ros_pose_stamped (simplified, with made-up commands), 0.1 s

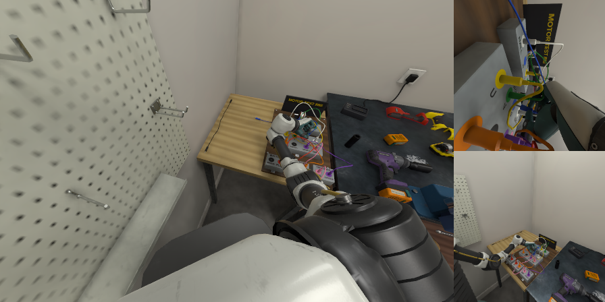R 394 -630 77, -59 -56 -58, 65 -76 8, 0, tips 17 36 106, 18 56 109, 7 45 63, -10 44 55, -22 42 51. Base. Head -22 53. Camera 61 -32 666, 55 -22 -81, -37 -93 0
pose: {position: {x: 0.3938, y: -0.6301, z: 0.0773}, orientation: {x: 0.841, y: 0.290, z: -0.415, w: 0.192}}
gripper: {position: 0.0000}
thumb: {thumb_x: 0.0168, thumb_y: 0.0362, thumb_z: 0.1060}
index: {index_x: 0.0183, index_y: 0.0564, index_z: 0.1087}
middle: {middle_x: 0.0067, middle_y: 0.0447, middle_z: 0.0628}
ring: {ring_x: -0.0103, ring_y: 0.0436, ring_z: 0.0554}
little: {little_x: -0.0218, little_y: 0.0419, little_z: 0.0508}
base: {forward: 0.0000, left: 0.0000, turn_left: 0.000}
head: {pan: -0.382, tilt: 0.931}

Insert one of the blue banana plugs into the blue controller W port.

pose: {position: {x: 0.3987, y: -0.6259, z: 0.0755}, orientation: {x: 0.841, y: 0.291, z: -0.416, w: 0.190}}
thumb: {thumb_x: 0.0193, thumb_y: 0.0512, thumb_z: 0.0975}
index: {index_x: 0.0218, index_y: 0.0413, index_z: 0.0987}
middle: {middle_x: 0.0066, middle_y: 0.0447, middle_z: 0.0629}
ring: {ring_x: -0.0107, ring_y: 0.0431, ring_z: 0.0557}
little: {little_x: -0.0213, little_y: 0.0419, little_z: 0.0512}
